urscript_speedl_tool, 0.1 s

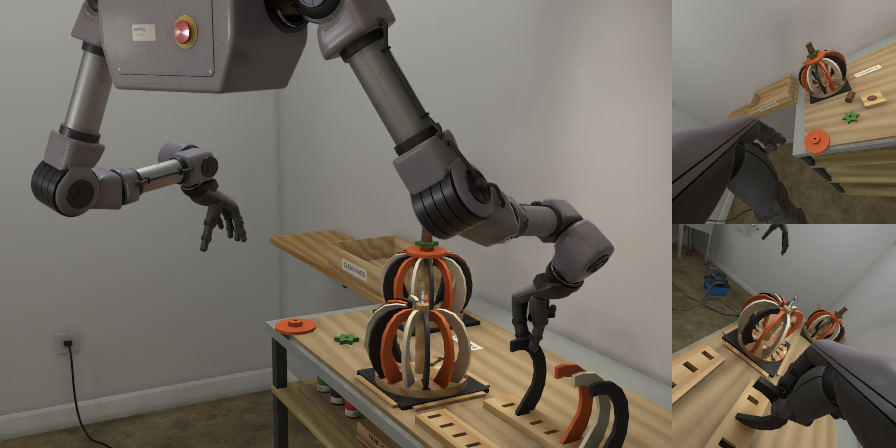R 345 531 1433, -1 100 2, -46 -2 89, 5, tips 15 36 126, 21 55 126, 5 55 126, -11 40 66, -27 38 59. L -256 438 1829, 0 100 0, -58 0 -82, 96, tips 15 12 123, 26 -105 124, 5 -106 125, -16 -106 122, -40 -102 103. Base. Camera 697, 0 21 98, 100 0 0

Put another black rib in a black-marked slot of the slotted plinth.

speedl(in_tool([-0.011, 0.040, -0.061, 0.00, -0.01, 0.52]), a=5) # right
rq_move(255) # right
set_thumb([0.020, 0.124, -0.091]) # right
set_index([-0.001, -0.069, -0.033]) # right
set_middle([0.000, -0.061, -0.031]) # right
set_ring([0.000, 0.000, 0.000]) # right
set_little([0.000, 0.000, 0.000]) # right
speedl(in_tool([0.000, 0.000, 0.000, 0.00, 0.00, 0.00]), a=5) # left
rq_move(0) # left
set_thumb([0.000, 0.000, 0.000]) # left
set_index([0.000, 0.000, 0.000]) # left
set_middle([0.000, 0.000, 0.000]) # left
set_ring([0.000, 0.000, 0.000]) # left
set_little([0.000, 0.000, 0.000]) # left
set_base([0.000, 0.000, 0.00])
